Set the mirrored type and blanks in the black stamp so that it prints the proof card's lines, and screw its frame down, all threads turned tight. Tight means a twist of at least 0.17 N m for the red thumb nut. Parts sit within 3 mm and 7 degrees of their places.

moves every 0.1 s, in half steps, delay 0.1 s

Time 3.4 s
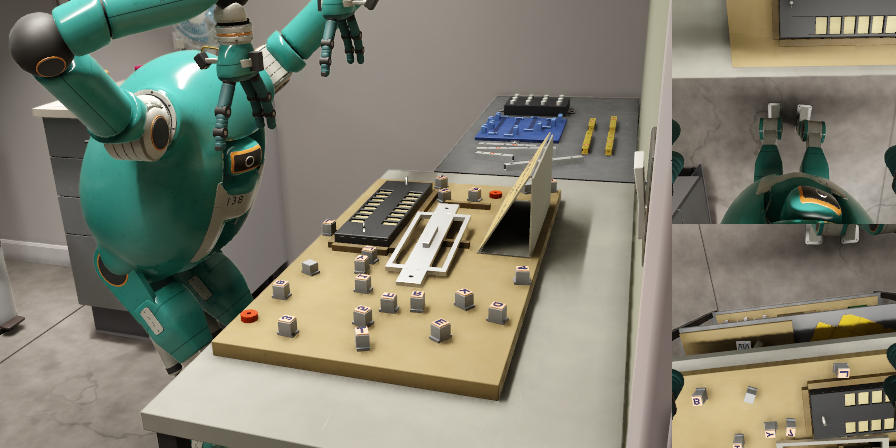C521 R457577563500600499541501591126t500425646i512574647m488574647e389535538 L499563636500600501458501409126t500575645i512426647m488426647e515524706

hold
B501499500
B503495501
B506489502
B508484503
B511479504
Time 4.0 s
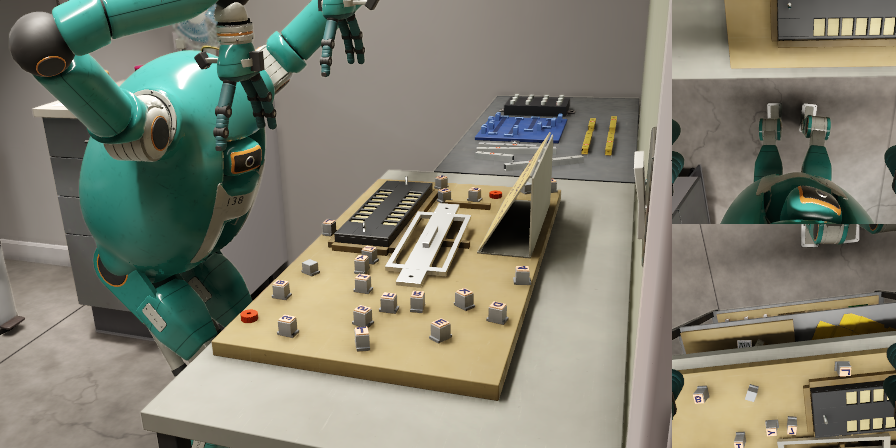C521 R458576560500600499541501591126t500425646i512574647m488574647e390535533 L500563634500600501459501409126t500575645i512426647m488426647e515524702

B514475505
B516471506
B517468507
B518466507
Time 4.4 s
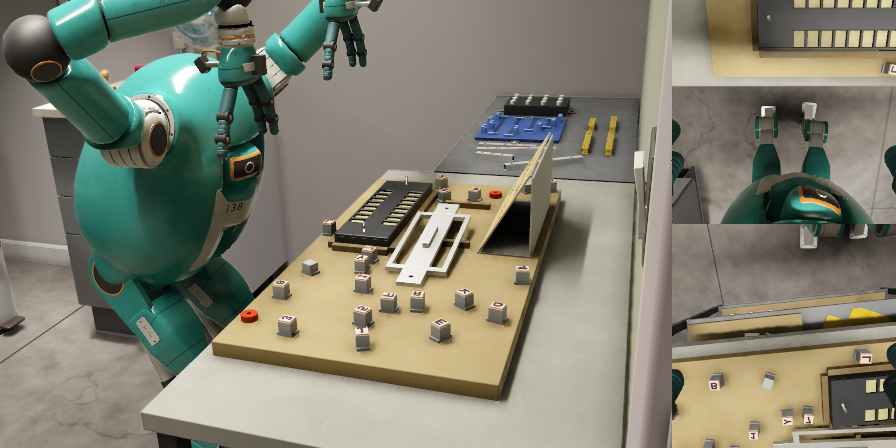C521 R460577550500600499540501592126t500425646i512574647m488574647e392535523 L501563624500600501460501408126t500575645i512426647m488426647e515524694

B520464507
B520463508
B520463508
B520464507
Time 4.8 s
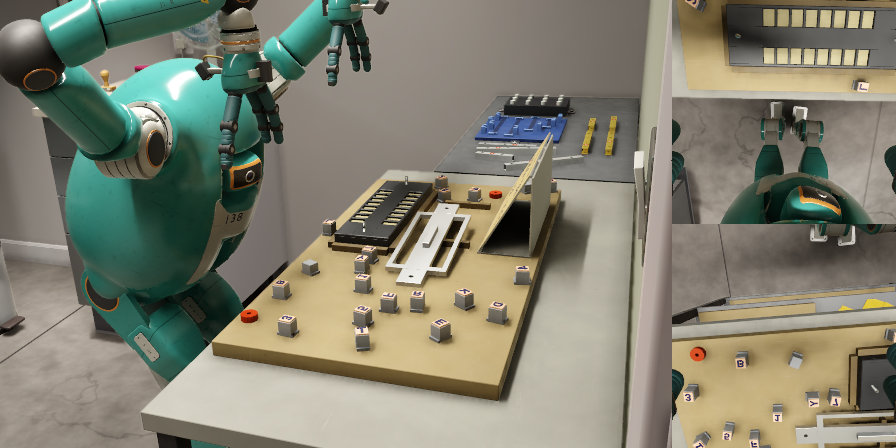C521 R463577534500600499538501593126t500425646i512574647m488574647e397535506 L503563608500600501462501408126t500575645i512426647m488426647e516524679

B519465507
B518467507
B516470506
B514474505
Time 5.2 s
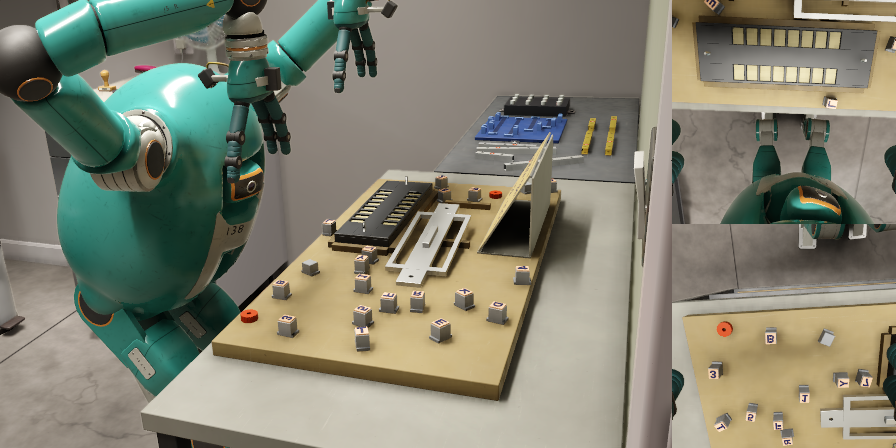C521 R468577518500600499536501593126t500425646i512574647m488574647e401535488 L505563593500600501464501407126t500575645i512426647m488426647e517524664

B512478504
B509483504
B507488503
B504493501
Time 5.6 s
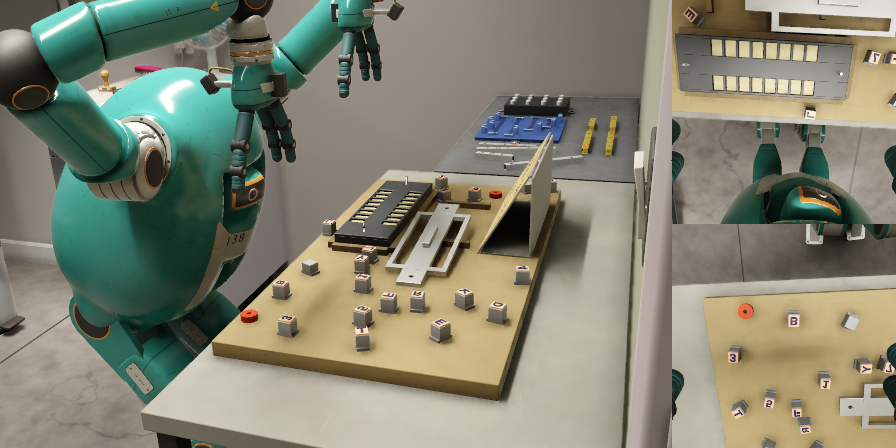C521 R470577507500600499534501594126t500425646i512574647m488574647e404535477 L507563583500600501465501406126t500575645i512426647m488426647e518524654

hold
hold
hold
hold
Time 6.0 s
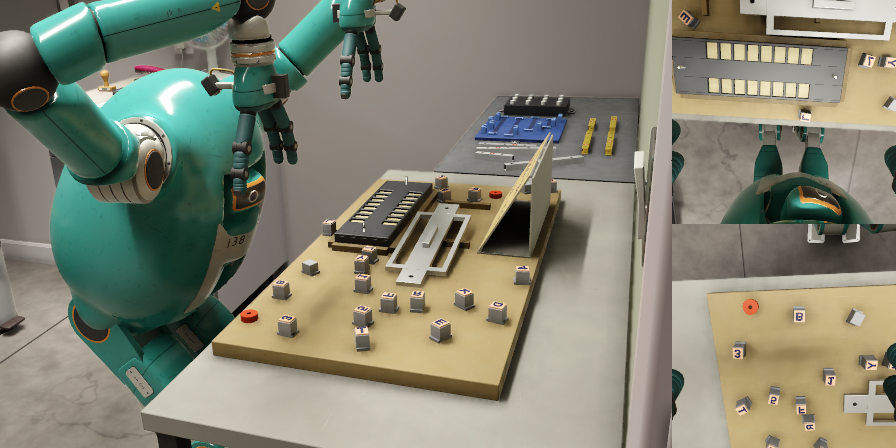C521 R471577506500600499534501594126t500425646i512574647m488574647e405535475 L507563582500600501465501406126t500575645i512426647m488426647e518524652

hold
hold
hold
L513500513502486499500t500497500i500503500m500503500
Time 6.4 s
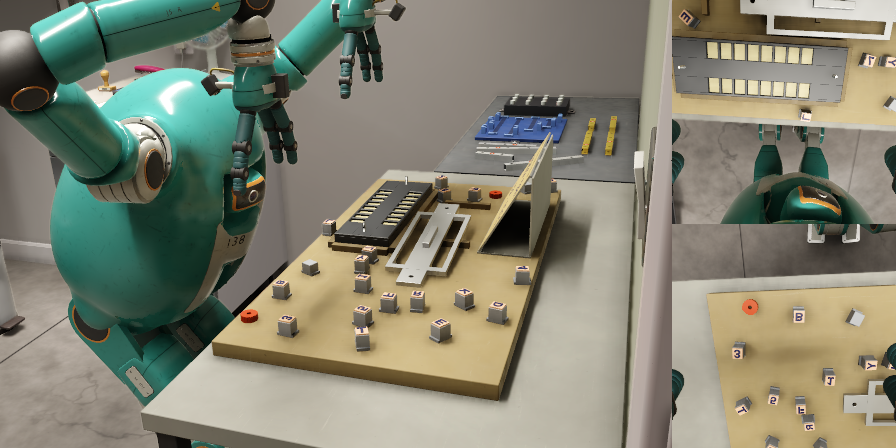C521 R471577505500600499534501594126t500425646i512574647m488574647e405535475 L507563582500600501465501406126t500575645i512426647m488426647e518524652

L531502525504468500500t500489500i500511500m500511500
L554504543508446497500t500488500i500512500m500512500
L572506560511430495500t500490500i500511500m500511500
L583504570513418491500t500492500i500511500m500511500e493502545
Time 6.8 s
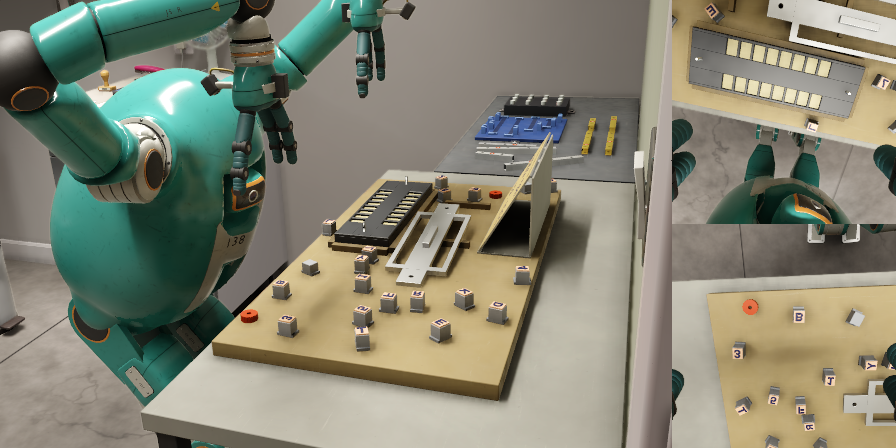C521 R471577505500600499534501594126t500425646i512574647m488574647e405535475 L513564587500600504487504401113t500566646i512436647m488436647e518525656

L588504574514410489500t500494500i500511500m500511500e491500541
L591504575513408487500t500494500i500504500m500504500e495504537
L591506575512410485500t500494500i500504500m500504500e496506531
L586508571512416482500t500501500e496504524
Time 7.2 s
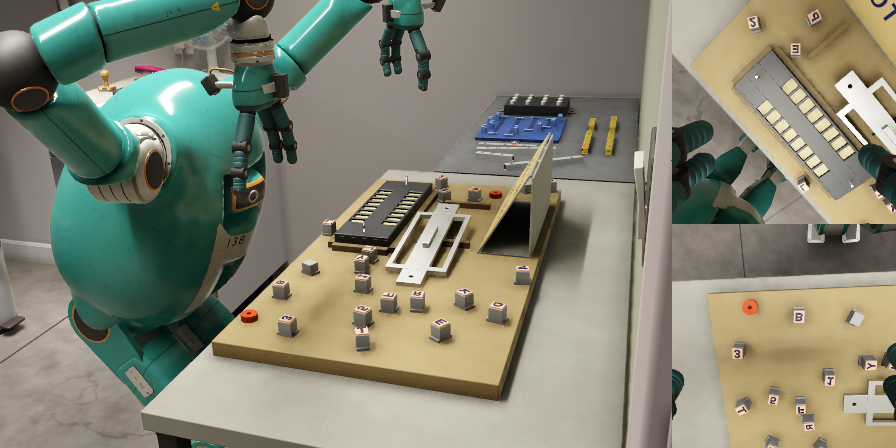C521 R471577505500600499534501594126t500425646i512574647m488574647e405535475 L532565603501599514549512414093t500557646i512447647m488447647e517526665

L578506566512422482500t500492501i500511500m500512500
L559502550509440485500t500497500i500501500m500501500
L541502533507460488500t500493500i500504500m500504500
L520502516503480493500t500500499i500496500m500496500
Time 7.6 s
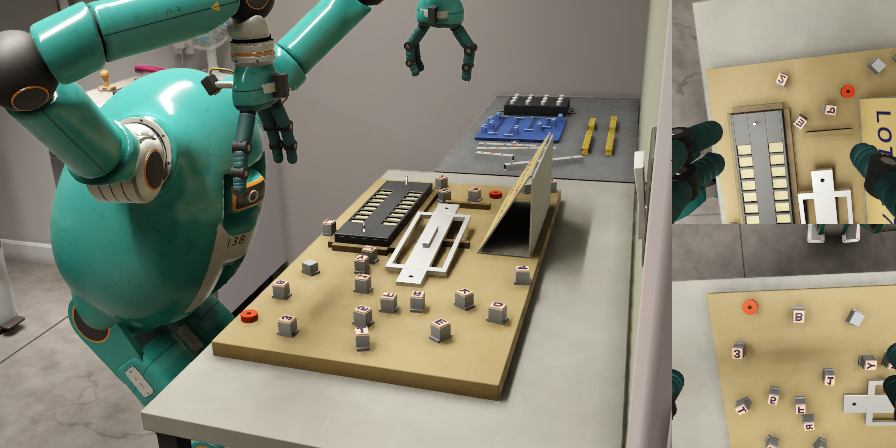C521 R471577505500600499534501594126t500425646i512574647m488574647e405535475 L549566618502597524590508458081t500551646i512453647m488453647e517527669

L506502506t500501499
hold
hold
Rt500504500i500496500m500496500 L519500500498506501500t500495500i500503500m500503500
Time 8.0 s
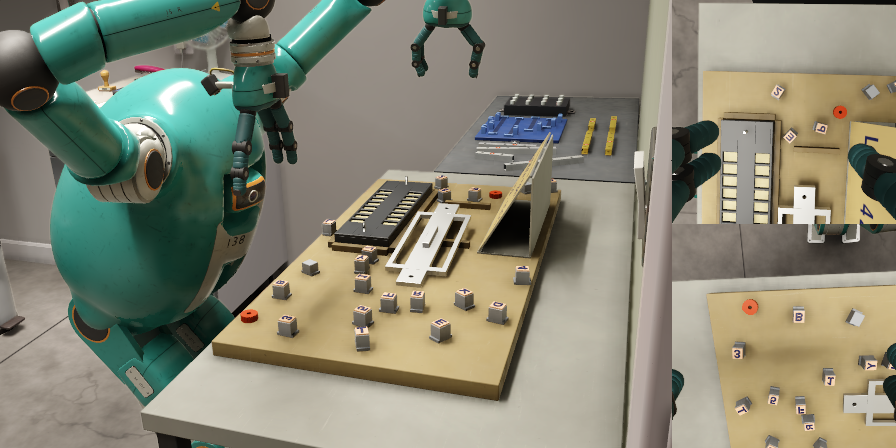C521 R471577505500600499534501594126t500425646i512574647m488574647e405535475 L550566619503597525593507463084t500551646i512450647m488450647e517527670

Rt500512500i500488500m500488500 L540500500498512504500t500487500i500511500m500511500
L570500502495520508500
Rt500510499i500490499m500490499 L595500503492526510500i500511500m500511500
Rt500507499i500490499m500490499 L608506504489530509500t500495500i500512500m500512500
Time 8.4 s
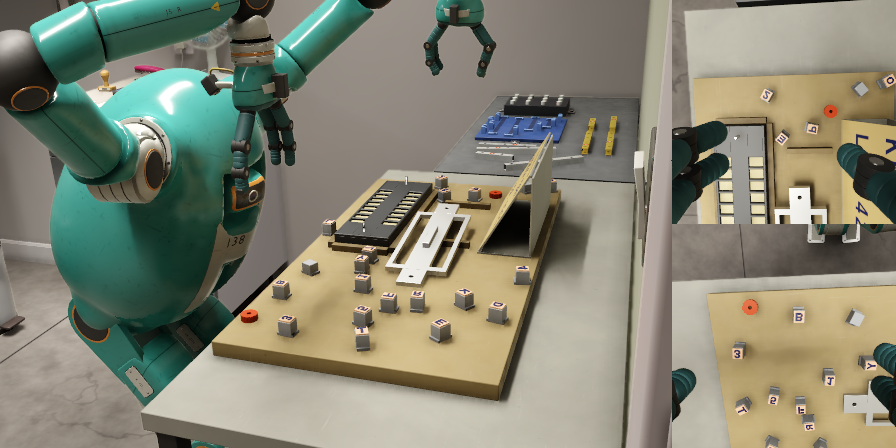C521 R471577505500600499534501594111t500435646i512563647m488563647e405535475 L559566619502597523589509455066t500541646i512458647m488458647e519529667

Rt500506500i500489500m500489500 L609516503489534509500t500489500i500512500m500512500
Rt500506500i500488500m500488500 L595546503488534508500t500489500i500512500m500513500
Rt500506500i500487500m500487500 L578580502488536508500t500488500i500511500m500507500
Rt500508500i500488500m500488500 L557602504488536508500t500495500i500506500m500506500e526548500
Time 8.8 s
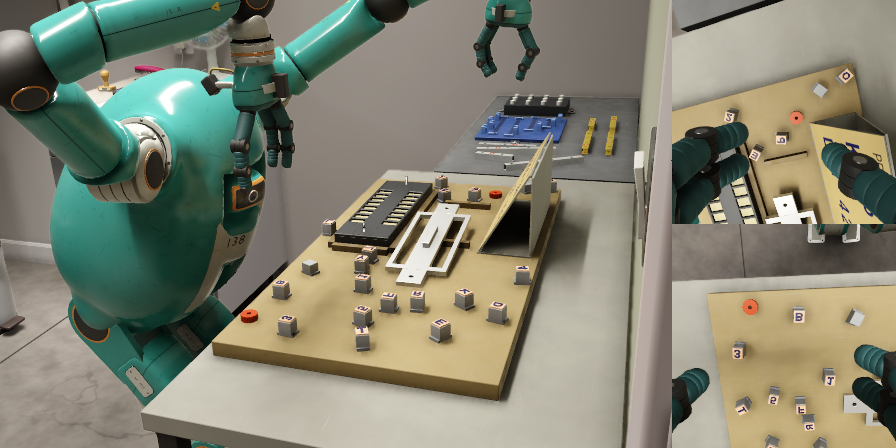C521 R471577505500600499534501594091t500443646i512551647m488551647e405535475 L581570620498599514575511435043t500531646i512471647m488471647e526536656

Rt500508500i500488500m500488500 L540612503487536506500t500495500i500505500m500505500
Rt500509500i500489500m500489500 L525616503484534505500t500494498i500505498m500506498
Rt500509500i500495500m500495500 L517620501484534505500t500497500i500502500m500502500
Rt500509500i500495500m500495500 L510614501486534504500
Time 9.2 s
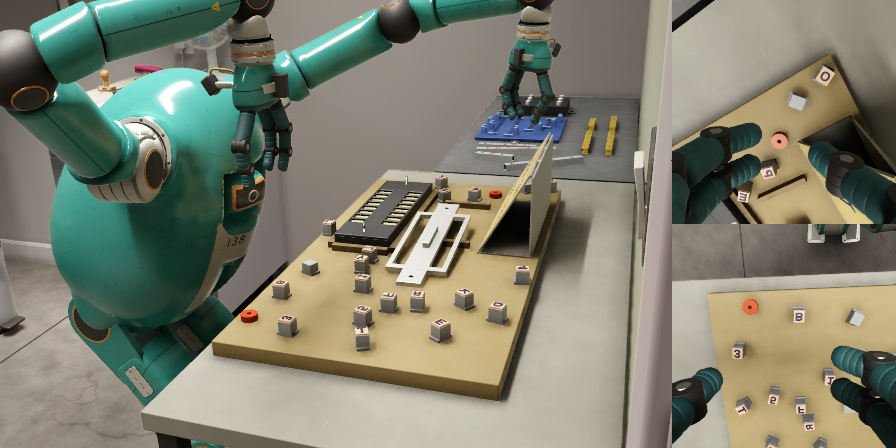C521 R471577505500600499534501594067t500452646i512537647m488537647e405535475 L590594621495600506555508417028t500523645i512479647m488479647e531547659

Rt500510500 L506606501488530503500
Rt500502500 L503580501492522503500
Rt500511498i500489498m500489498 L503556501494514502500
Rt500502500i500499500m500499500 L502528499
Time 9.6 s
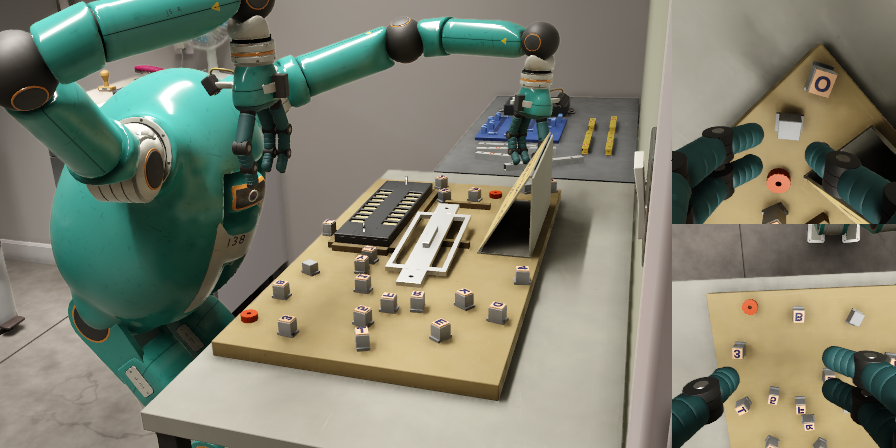C521 R471577505500600499534501594053t500462646i512532647m488532647e405535475 L591616621492600499536502407026t500522646i512479647m488479647e534558664

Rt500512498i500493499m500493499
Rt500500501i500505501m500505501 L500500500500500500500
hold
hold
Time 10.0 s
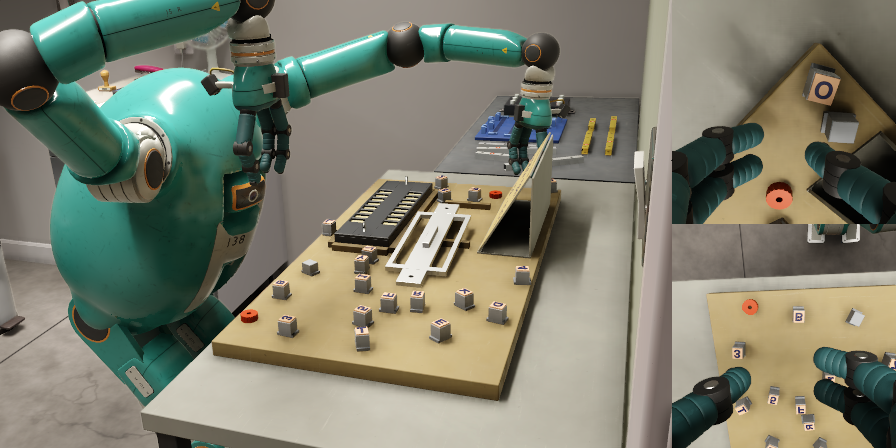C521 R471577505500600499534501594039t500471644i512527646m488527646e405535475 L591620621492600497533500406027t500522646i512479647m488479647e534560665

Rt500505500i500495500m500495500 L503488501499506498500t500497499i500503499m500503499
Rt500505500i500495500m500495500 L507478503498518497500t500494498i500506498m500506498
Rt500505500i500495500m500495500 L520482506494546494500t500498499i500503499m500503499
Rt500505500i500495500m500495500 L535494506489576490500t500501500i500499500m500500501
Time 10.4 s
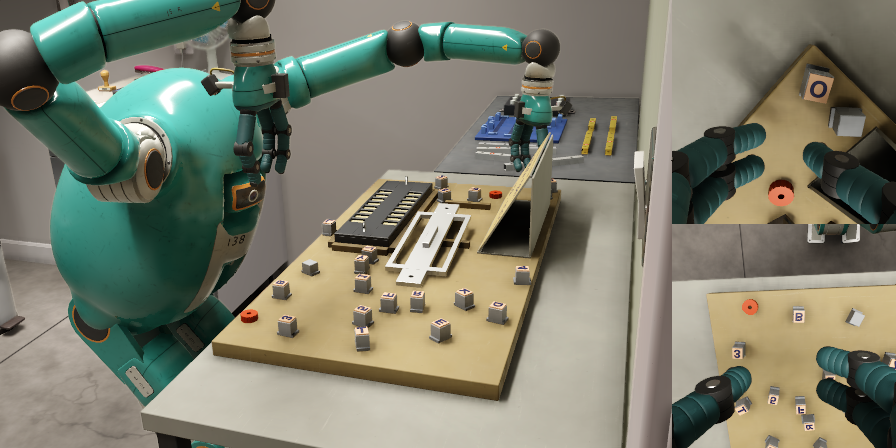C521 R471577505500600499534501594039t500471646i512528647m488528647e405534475 L592617621493600497527499404022t500520645i512481646m488481646e534559665

Rt500503500i500498500m500498500 L544500502487594487500t500502501i500498501m500498501
Rt500512496i500491497m500491497 L542500494489600483500e505508478
Rt500504499i500497499m500497499 L520502480491602482500
Rt500512497i500491498m500491498 L498500463491602479500
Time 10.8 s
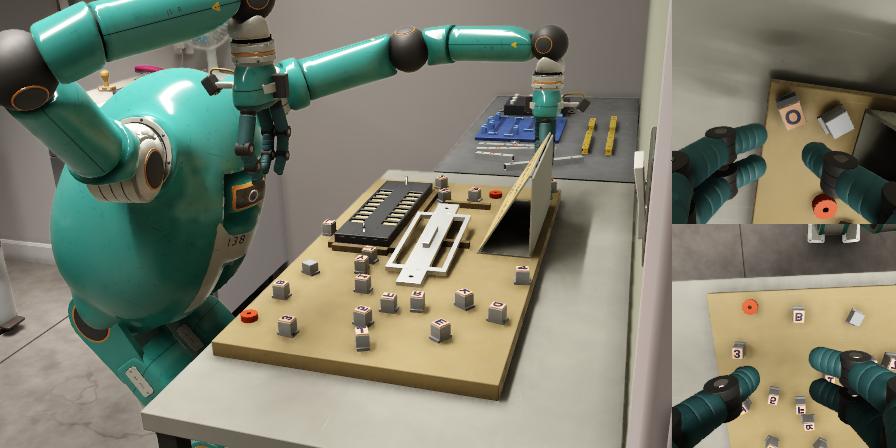C521 R471577505500600499534501594024t500480644i512521645m488521645e405535475 L601617621498600491456491411023t500520645i512481647m488481647e536561661

Rt500500501i500500501m500500501 L484502460493598478500
Rt500495502i500502502m500502502 L482504464494588480500
Ri500504502m500504502 L485512476496564486500
L492518488499538491500
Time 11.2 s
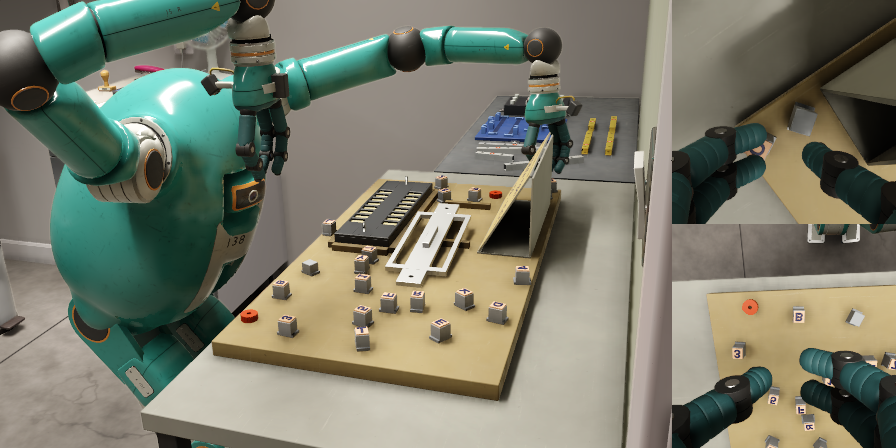C521 R471577505500600499534501594020t500482644i512519646m488519646e405535475 L599617613504599485412497453023t500520645i512481647m488481647e535562665

L498512497500518496500
Ri500501500m500501500 L499504498
hold
hold
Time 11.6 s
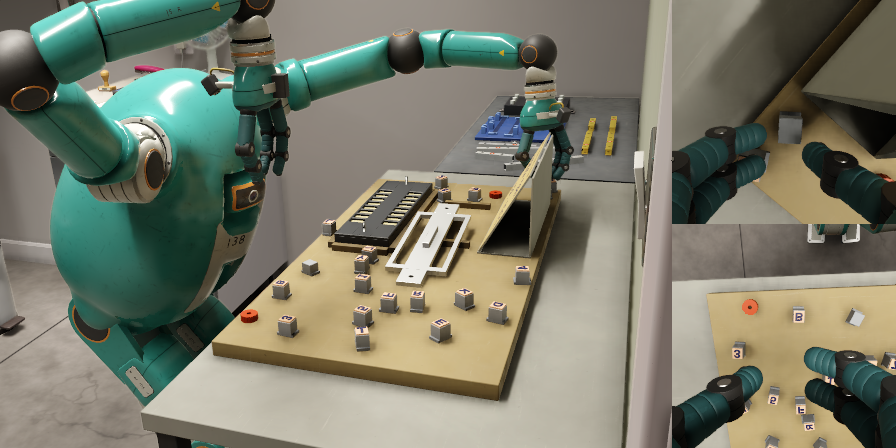C521 R471577505500600499534501594027t500477645i512521647m488521647e405535475 L597619612505598484405500470023t500520645i512481647m488481647e535563666

L499516491
L497528485
L497530485
L500520493
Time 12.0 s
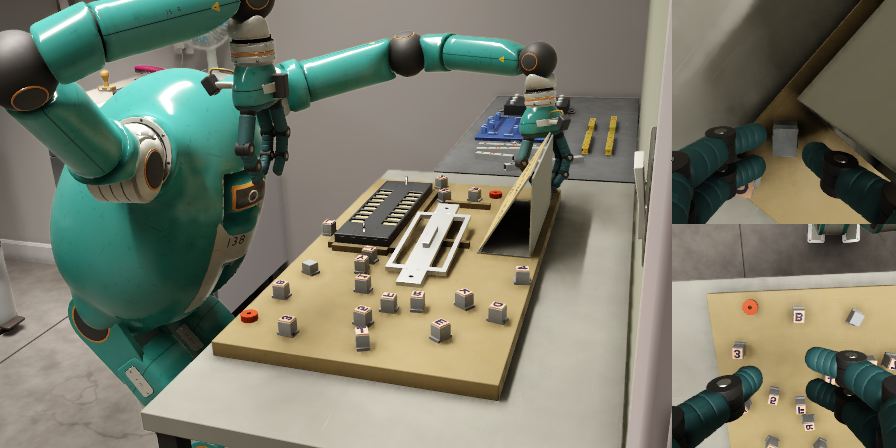C521 R471577505500600499534501594027t500477645i512522647m488522647e405535475 L597624610505599484405500470023t500520645i512481647m488481647e535565665

L501512497
L500504500500498500500
hold
L500500500
